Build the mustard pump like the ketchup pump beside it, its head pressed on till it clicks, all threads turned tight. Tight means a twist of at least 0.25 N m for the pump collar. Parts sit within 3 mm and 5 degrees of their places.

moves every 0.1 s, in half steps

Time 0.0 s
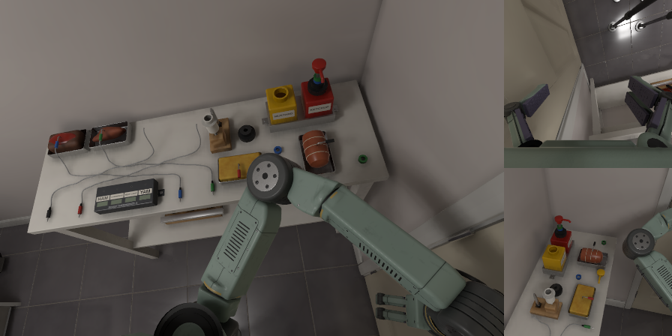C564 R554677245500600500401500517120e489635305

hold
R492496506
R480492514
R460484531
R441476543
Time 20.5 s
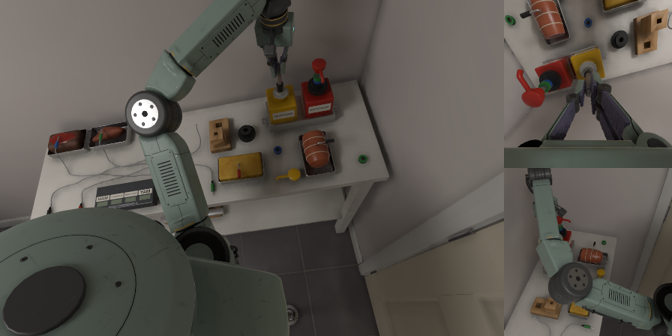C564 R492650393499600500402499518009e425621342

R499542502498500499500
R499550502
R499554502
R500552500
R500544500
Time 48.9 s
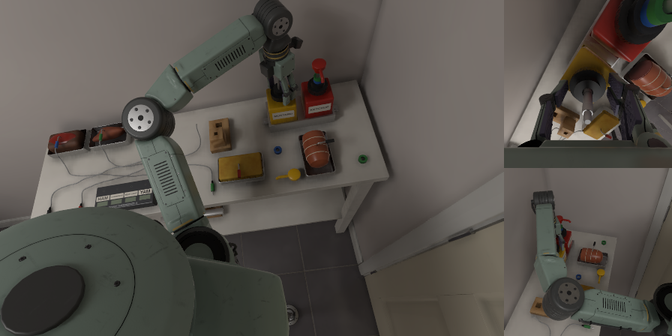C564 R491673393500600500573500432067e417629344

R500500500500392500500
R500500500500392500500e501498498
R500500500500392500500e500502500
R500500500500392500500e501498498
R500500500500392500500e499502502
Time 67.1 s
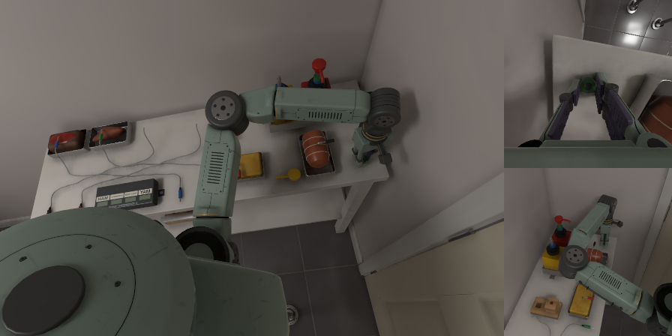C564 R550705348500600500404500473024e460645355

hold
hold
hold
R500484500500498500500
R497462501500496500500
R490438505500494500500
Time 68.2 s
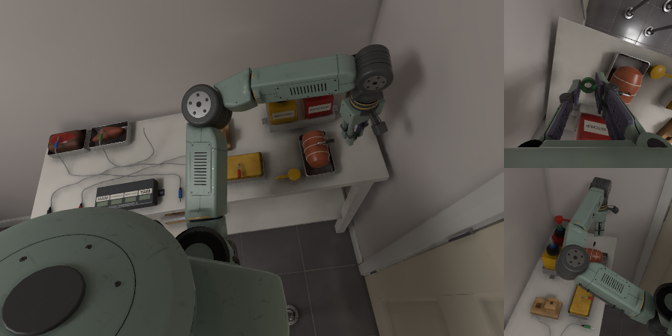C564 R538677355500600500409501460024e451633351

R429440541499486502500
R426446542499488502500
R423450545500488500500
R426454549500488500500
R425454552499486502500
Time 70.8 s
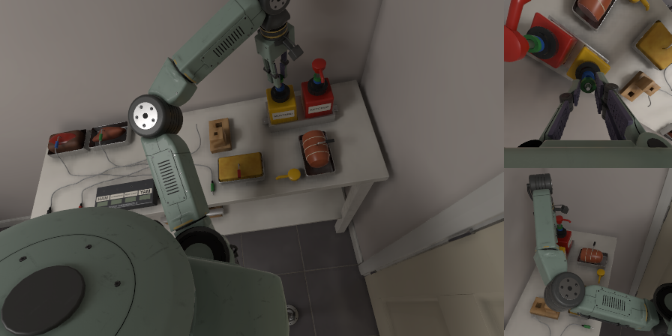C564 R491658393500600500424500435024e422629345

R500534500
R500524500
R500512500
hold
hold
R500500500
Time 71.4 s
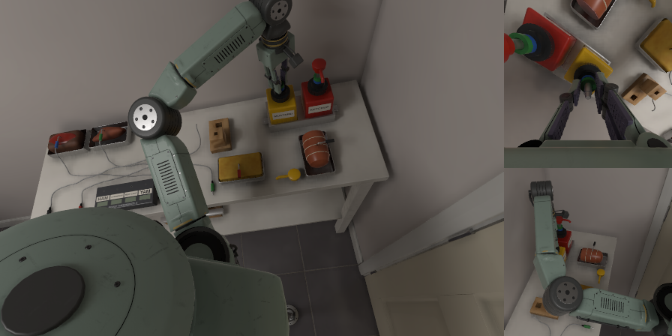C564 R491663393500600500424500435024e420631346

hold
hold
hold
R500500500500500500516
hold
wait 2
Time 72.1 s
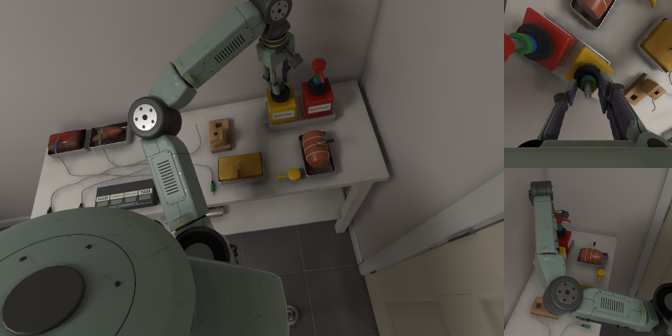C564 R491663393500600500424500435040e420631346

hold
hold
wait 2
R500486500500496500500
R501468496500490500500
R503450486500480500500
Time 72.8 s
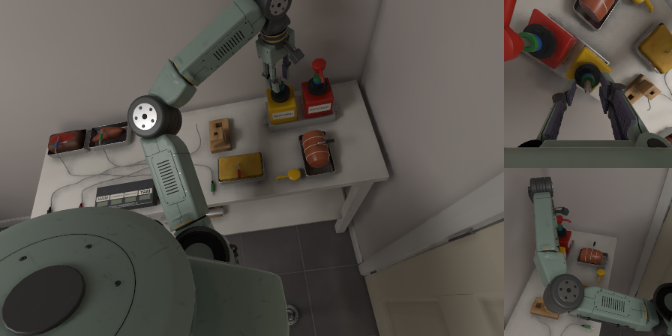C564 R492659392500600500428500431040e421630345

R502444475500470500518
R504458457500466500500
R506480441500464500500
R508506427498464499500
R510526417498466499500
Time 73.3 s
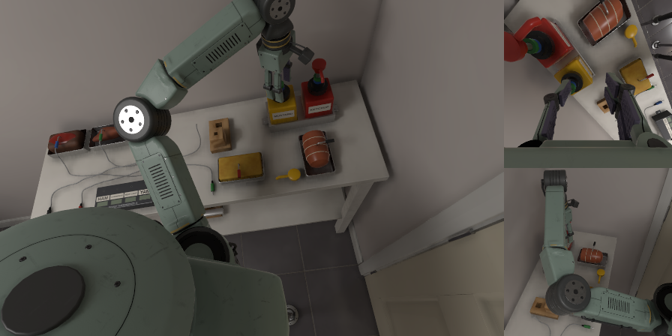C564 R493653377500600500454500411058e418623340

R510542408497468501500e464508488
R510550410497470501500e468522500
R510556415498470499500e472518497
R510562417498468499500e476524502
R508566420498468499500e483534511
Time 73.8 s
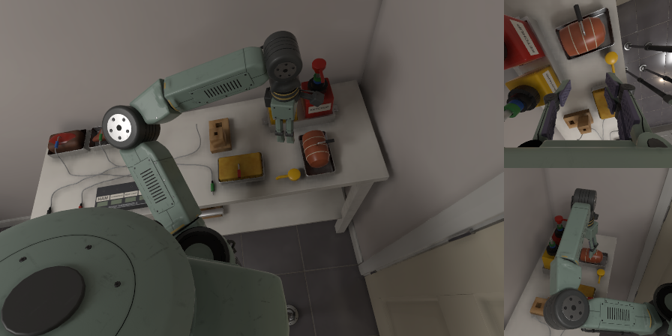C564 R496668353500600500482500402058e410626338

R511572425498470499500e487524506
R508576433498470499500e492532512
R508578441498470499500e497542520
R507574456498474499500e499532516
R504560470500480500500e499518508
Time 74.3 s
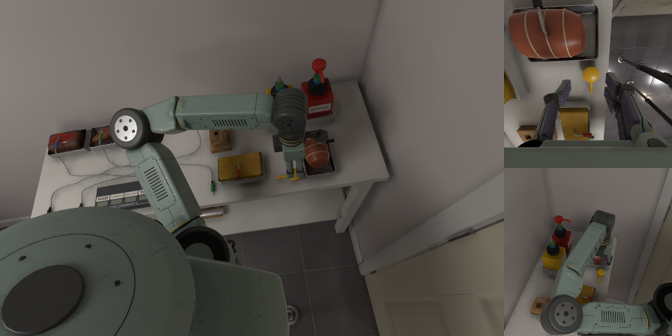C564 R498688338500600500508500400058e408634342

R501534485e497510503
R499518496e497506501
R500508500498500499500
hold
hold
hold
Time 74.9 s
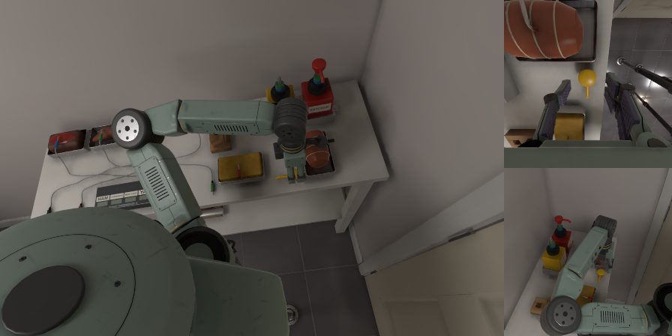C564 R498692337500600499511499401058e408636342

R499514502
R500530500
R500540500
R500544500502502501491
R500536500
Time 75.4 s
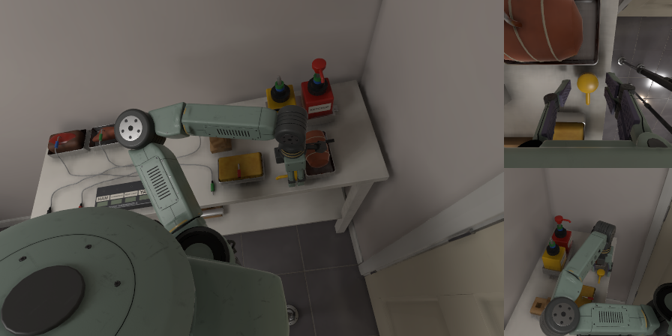C564 R498699337500600500510500401058e408639344

R500524500
R500512500
hold
hold
R500498500501500498477
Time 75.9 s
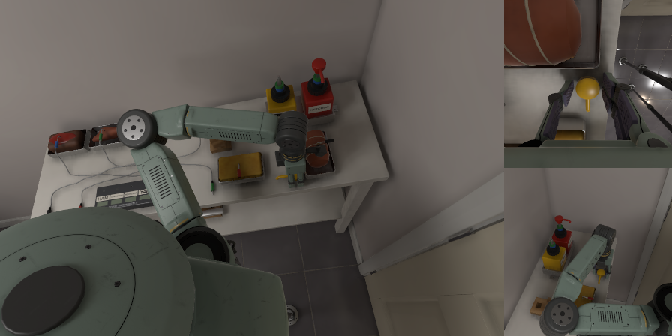C564 R498703337500600500510500401049e408640344

hold
hold
hold
hold
hold
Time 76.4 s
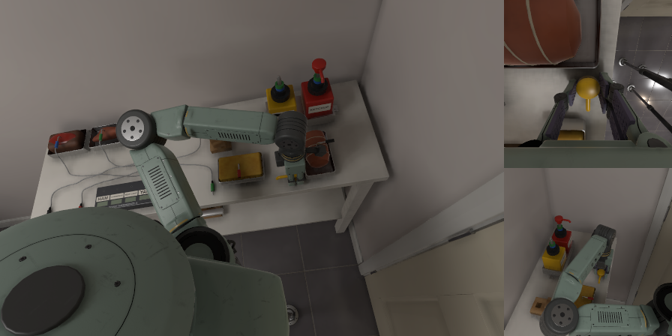C564 R498703337500600500510500401036e408640344

hold
hold
hold
hold
R500486500500498500500
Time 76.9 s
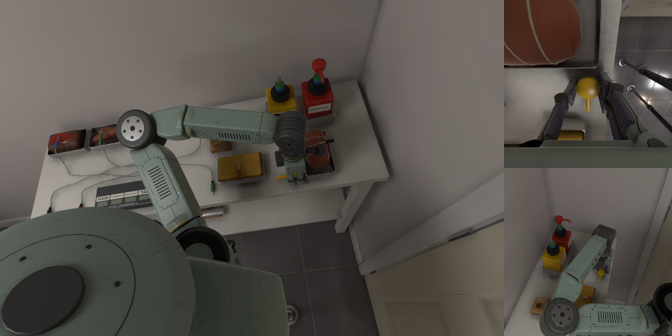C564 R498703337500600500510500401035e408640344

R500468500500494500500
R500450500499482502500
R500440500499472502500e504482495
R500430500500466500500e504494499
R499428502500464500500e504480493
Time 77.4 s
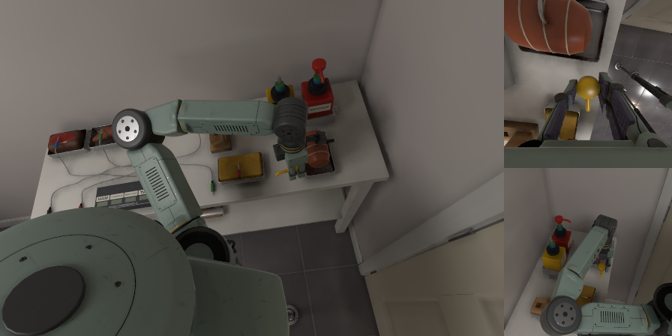C564 R498689337500600500529500404035e408636342

R498432512500462500500
R499438523500462500500
R497446533500462500500e504476489
R494448542499462502500e508498503
R493456551499462502500e507500504
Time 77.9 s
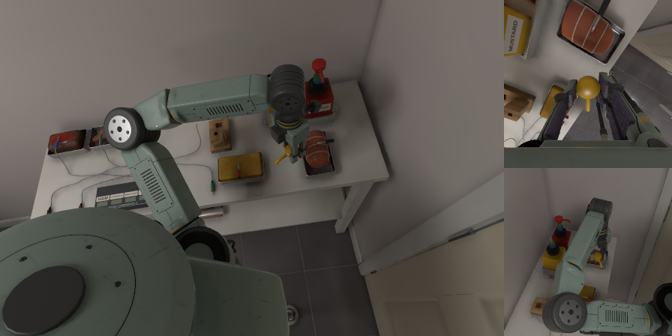C564 R497672344500600500560500420035e409629340

R492460559500462500500
R493462563502462501500
R492466565502462501500
R492466567502462501500
R492466567502462501500
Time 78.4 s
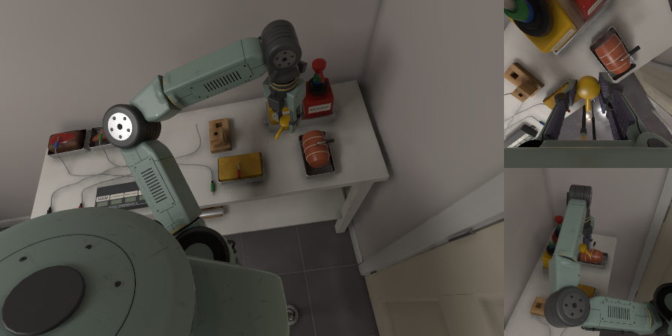C564 R495662361500600499585500447035e411624338

R492464565502464501500
R492464565502462501500
R492464567502462501500e525504515
R492466567502462501500e529512521
R492468565500462500500
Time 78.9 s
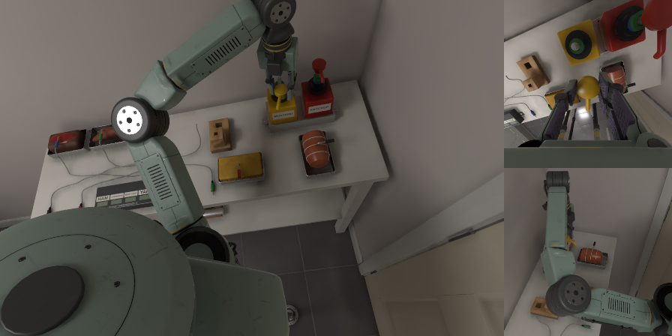C564 R493652379500600500598500480035e418622340

R493466563500464500500
R494470555502470501500
R493476544502476501500
R497486527502484501500
R500494513502492501500
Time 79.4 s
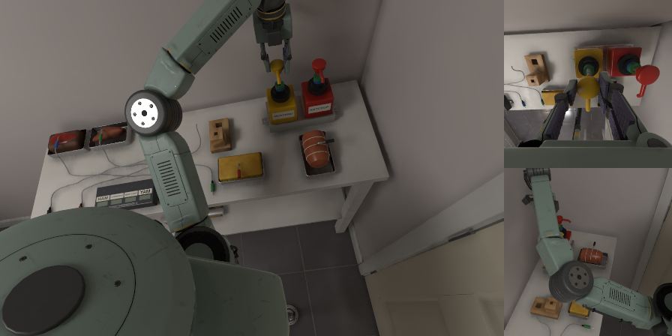C564 R491645392500600499600500507035e426619341

R501498504
hold
hold
R500512500
R500526500500498500500
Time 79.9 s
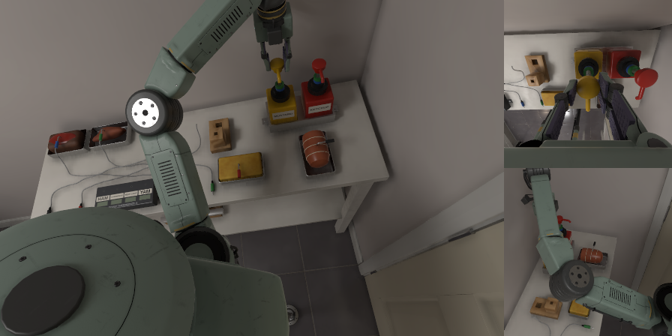C564 R491646393499600500600501508035e426619341

R500530500
R500526500
R498522499
R498522499
R499524502
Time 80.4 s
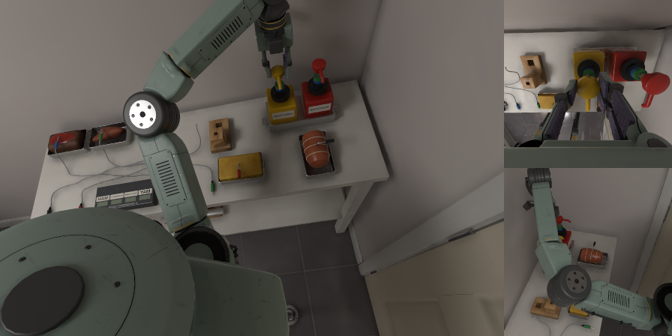C564 R491652393500600500600500509035e423622342

R499530502
R499534502
R499534502
R499534502
hold
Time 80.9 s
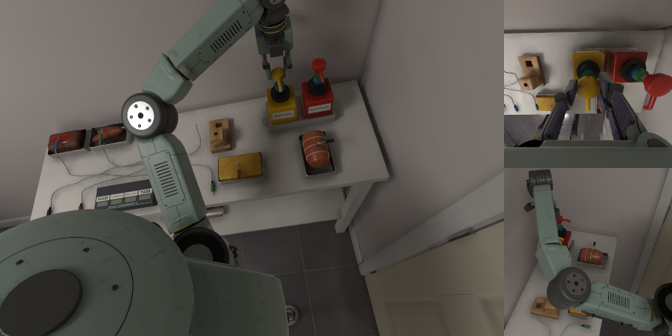C564 R491653393500600501600500509035e422623342

hold
R499526504
R499518504
R499510502
R499502502497500501516
hold
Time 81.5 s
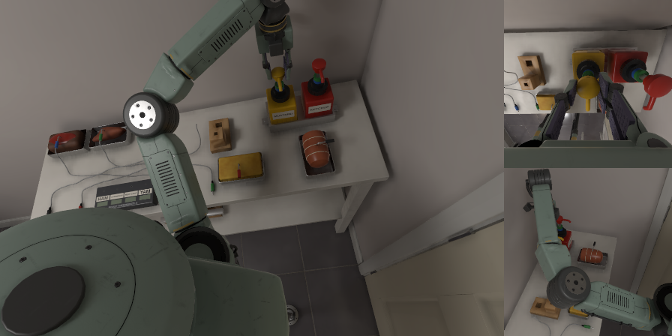C564 R491653393500600500600500509036e423623342

R500500500500500500500
hold
hold
hold
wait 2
R500488500
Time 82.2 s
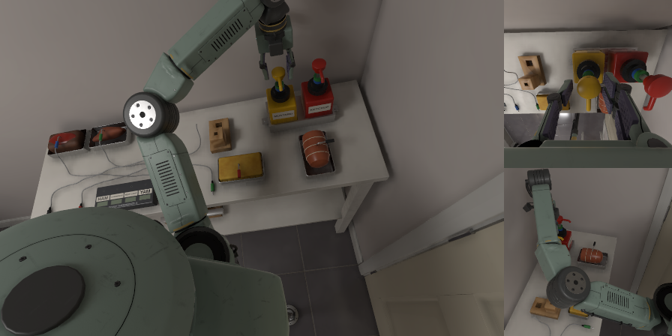C564 R491653393500600500600500509052e423622342

R499476497
R501470484
R503468465500500500518
R506468445
R507468430
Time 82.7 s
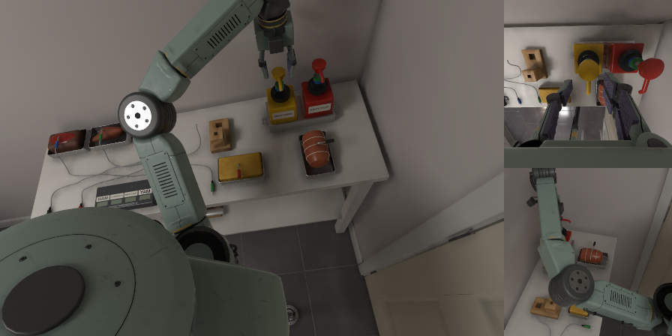C564 R492646386500600500600500509055e422618339

R506472434
R504480451
R503490472e495498496
R503496486e499504502
R501500496
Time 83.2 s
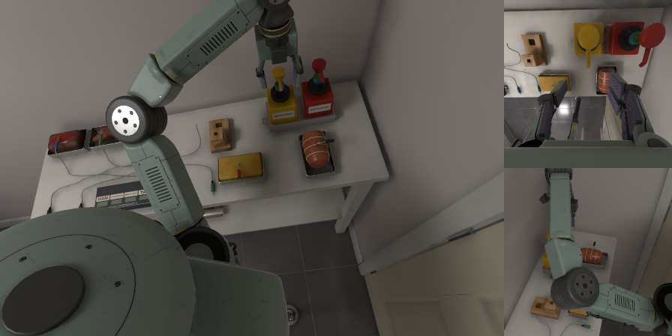C564 R493641374500600500600500509070e420615336

hold
hold
hold
hold
hold
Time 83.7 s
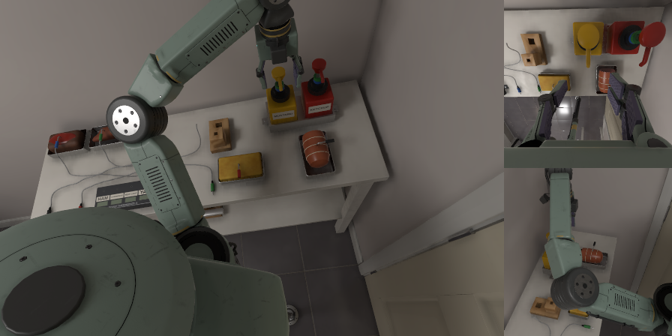C564 R493641374500600500600500509070e420615336

hold
hold
hold
hold
hold
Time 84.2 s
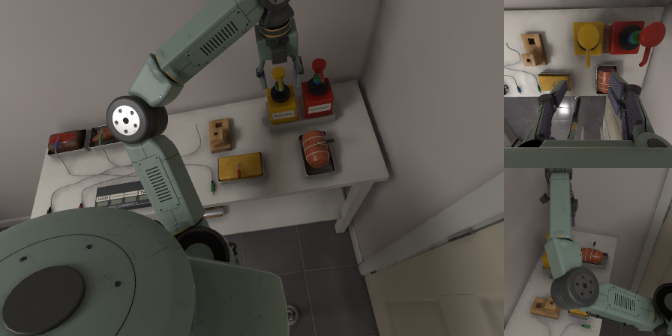C564 R493641374500600500600500509070e420615336

done
